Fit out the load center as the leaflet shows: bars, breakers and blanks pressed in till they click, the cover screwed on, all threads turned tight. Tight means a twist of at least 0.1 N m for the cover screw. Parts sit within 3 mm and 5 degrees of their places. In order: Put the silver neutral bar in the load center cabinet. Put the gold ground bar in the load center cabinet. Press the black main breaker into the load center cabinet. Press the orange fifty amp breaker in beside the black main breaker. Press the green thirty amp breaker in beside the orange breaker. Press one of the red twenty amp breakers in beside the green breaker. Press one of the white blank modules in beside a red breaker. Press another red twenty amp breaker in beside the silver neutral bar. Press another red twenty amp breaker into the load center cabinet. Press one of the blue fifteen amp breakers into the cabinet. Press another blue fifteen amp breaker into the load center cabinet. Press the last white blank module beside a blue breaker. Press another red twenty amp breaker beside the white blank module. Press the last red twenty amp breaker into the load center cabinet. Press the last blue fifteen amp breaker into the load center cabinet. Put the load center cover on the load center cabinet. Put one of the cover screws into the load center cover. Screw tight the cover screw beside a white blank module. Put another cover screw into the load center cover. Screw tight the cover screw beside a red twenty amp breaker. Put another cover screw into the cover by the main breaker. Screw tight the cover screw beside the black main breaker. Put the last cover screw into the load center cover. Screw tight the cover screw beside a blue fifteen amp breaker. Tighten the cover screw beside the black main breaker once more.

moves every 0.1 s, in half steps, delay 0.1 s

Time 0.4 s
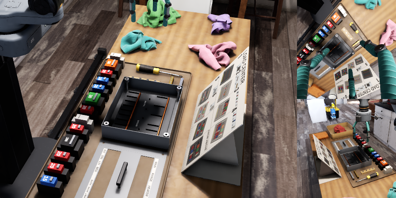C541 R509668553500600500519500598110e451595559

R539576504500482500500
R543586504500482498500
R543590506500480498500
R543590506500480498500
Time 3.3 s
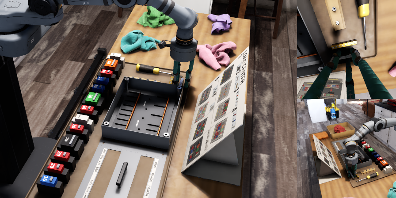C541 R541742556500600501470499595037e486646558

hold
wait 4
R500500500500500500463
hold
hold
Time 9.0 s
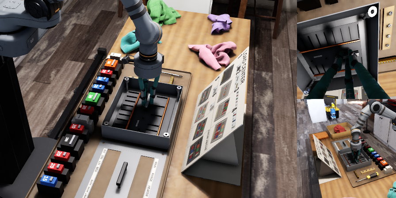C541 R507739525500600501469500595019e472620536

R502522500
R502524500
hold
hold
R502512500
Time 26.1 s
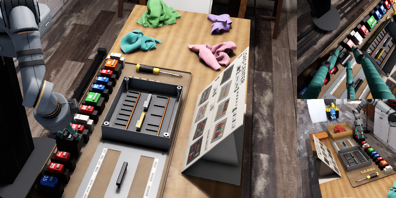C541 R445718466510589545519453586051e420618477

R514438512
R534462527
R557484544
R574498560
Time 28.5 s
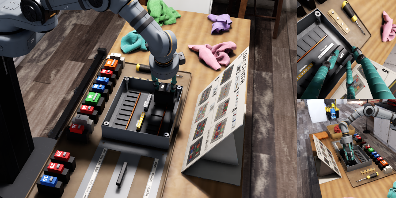C541 R525723530510588546519453586051e471629519

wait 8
R500498500
hold
hold
hold
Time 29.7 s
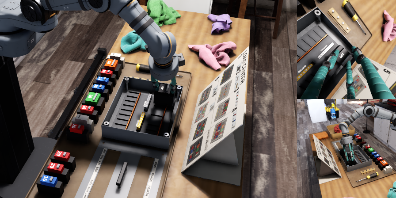C541 R525724530510588546519453586051e471630519

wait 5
R498498500502498498500
R498500500
R498504498
R500506498
R500506500
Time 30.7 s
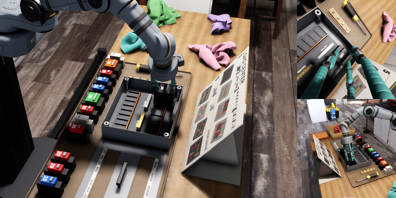C541 R524725530510588547518452586051e471630519

R500504500
hold
R500500500
hold
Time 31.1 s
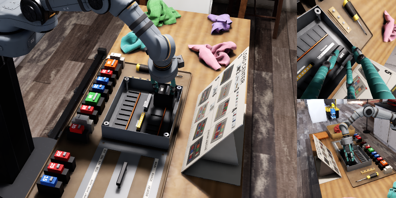C541 R524726530510588547518452586051e471631519

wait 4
R500506500
R500512500
R500514500
R500520500
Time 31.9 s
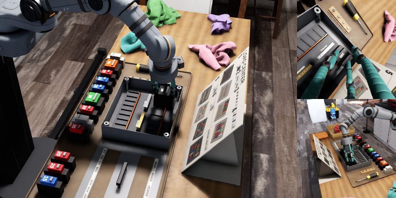C541 R524727530510588546518452586051e472632519

R500522500
R500524500
hold
hold
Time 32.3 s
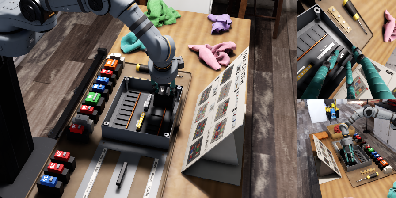C541 R524727530510588547518452586051e472632518

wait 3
R500510500
R498500500500498500513
R498498500
hold
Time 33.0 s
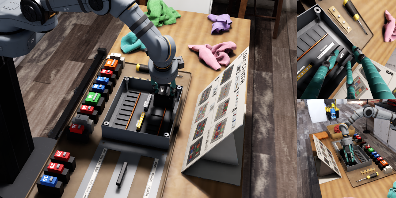C541 R524727530510588546518452586056e472632519

hold
hold
hold
R500486500
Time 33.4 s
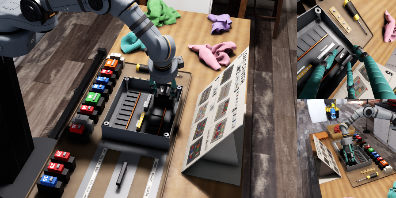C541 R524727530510588547518452586064e472632519

R500470500
R500454500
R495448505
R480458517
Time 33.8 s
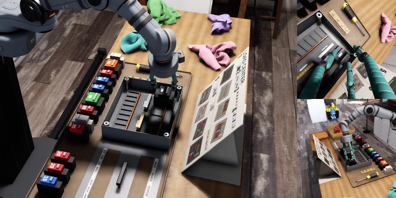C541 R524718530510588546518452586064e469626520

R461478534
R441490553
R427498566
R420500571500502502500
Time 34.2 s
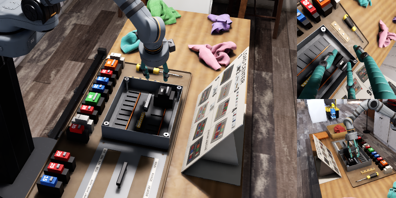C541 R514715539511588546517452586064e465616524

R416500571
R416500573
R416500573e467460551
R416502573
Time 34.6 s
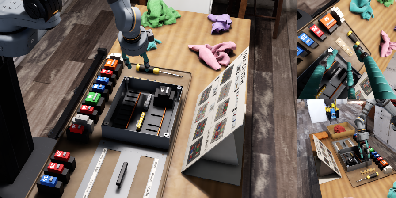C541 R496714554511588546519453586064e457604534

R418502573
R421500568
R426500562500500502500
R443502549
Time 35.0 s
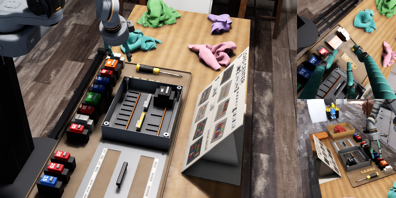C541 R479714569511588546519453586064e449596544

R459504536
R470506527e492502529
R480514517e500510524
R486520514e509516509
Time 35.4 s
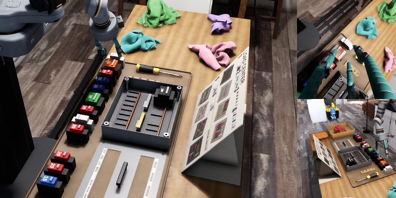C541 R470715576511588546519452586064e445594551

R493522505e512516502
R498518498
R498510498
R500504500
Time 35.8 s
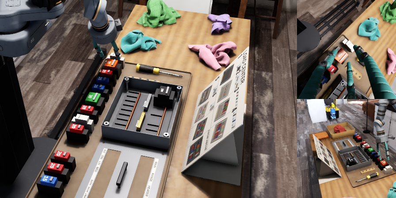C541 R469720577511588546519452586064e447598552

hold
hold
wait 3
R502512500
R504526499498498502500e518522499
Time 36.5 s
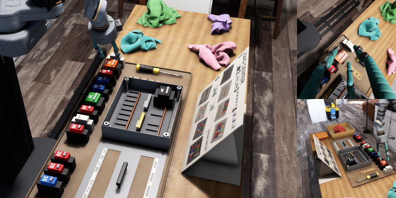C541 R469720577511588546519453586064e448599551

R504536499e520532499
R502540500500500500500e514536496
R500532500
R498518500
